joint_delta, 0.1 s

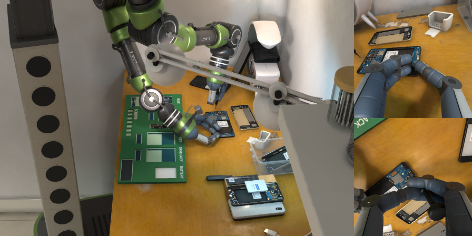R joints -31 12 61 -7 -101 -20, 423 -9 55, 8 18 -98, 63 75 19, 0, tips 0 3 125, 12 0 129, -12 4 128. L joints -70 13 29 -112 -27 -133, 380 -127 21, 88 9 -47, -6 -95 -30, 4, tips 0 11 145, 12 -10 147, -12 -10 147. Torso joints 792. Base. Camera -116 -1398 1054, 23 78 -58, 96 -28 0

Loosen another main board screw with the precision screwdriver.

R519494513636500786500t500514487i500485490m500489493 L501499501499501501499t500500500i500500500m500502499 B500500500
